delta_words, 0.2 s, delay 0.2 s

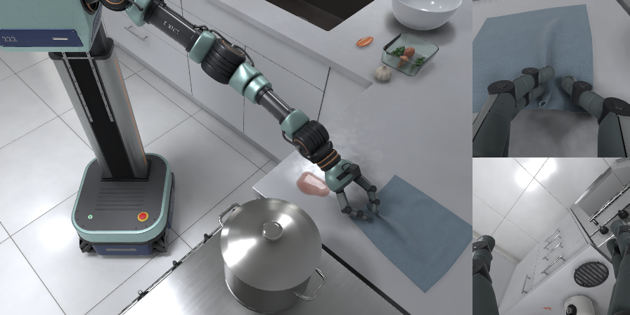R -531 542 408, 0 100 0, 100 0 0, 126, tips 0 -75 146, 12 74 147, -12 74 147. L 336 850 514, 64 48 -60, -75 19 -64, 13, tips 0 20 146, 12 -4 147, -12 -16 148. Camera 1780, 0 78 63, 100 0 0

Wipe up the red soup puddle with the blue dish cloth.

R right 1 near 1 L left 1 down 4 near 1 tipleft 1 close 13t500492500i500504500m500510499
